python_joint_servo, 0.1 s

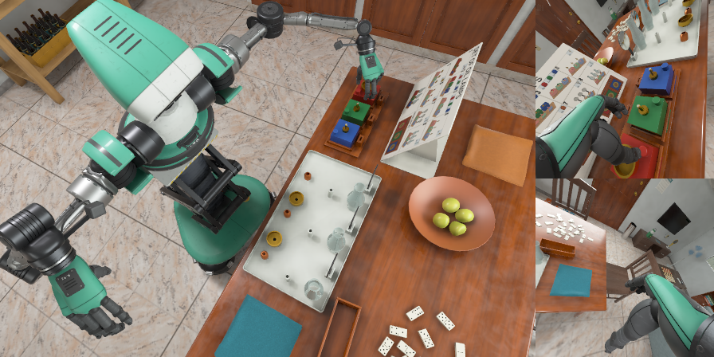R joints 107 82 -41 110 -98 115 -142, 397 -417 435, 0 0 -100, 94 -34 0, 96, tips 15 -12 123, 21 106 124, 4 106 125, -13 107 122, -28 104 102. L joints 107 98 -100 73 124 -69 -67, 417 607 117, -1 1 -100, -82 57 1, 66, tips 17 -6 125, 24 -87 126, 6 -88 125, -10 -41 59, -22 -41 53. Torso joints 183. Base. Camera 755 -260 1092, -36 31 -88, 78 62 -10
right.servo_j([1.874, 1.439, -0.718, 1.925, -1.718, 2.000, -2.473])
right.gripper.move(0.096)
right.move_thumb(0.015, -0.012, 0.123)
right.move_index(0.021, 0.106, 0.124)
right.move_middle(0.004, 0.106, 0.125)
right.move_ring(-0.013, 0.107, 0.122)
right.move_little(-0.028, 0.104, 0.102)
left.servo_j([1.871, 1.706, -1.745, 1.276, 2.159, -1.199, -1.168])
left.gripper.move(0.066)
left.move_thumb(0.017, -0.006, 0.125)
left.move_index(0.024, -0.087, 0.126)
left.move_middle(0.006, -0.088, 0.125)
left.move_ring(-0.010, -0.041, 0.059)
left.move_little(-0.022, -0.041, 0.053)
torso.move(0.183)
base.move(0.000, 0.000, 0.000)

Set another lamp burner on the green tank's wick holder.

right.servo_j([1.874, 1.438, -0.718, 1.924, -1.719, 2.001, -2.473])
left.servo_j([1.891, 1.820, -1.753, 1.599, 1.990, -1.034, -0.822])
left.gripper.move(0.076)
left.move_thumb(0.015, -0.001, 0.125)
left.move_index(0.024, -0.092, 0.125)
left.move_middle(0.006, -0.093, 0.125)
left.move_ring(-0.010, -0.040, 0.063)
left.move_little(-0.022, -0.041, 0.056)
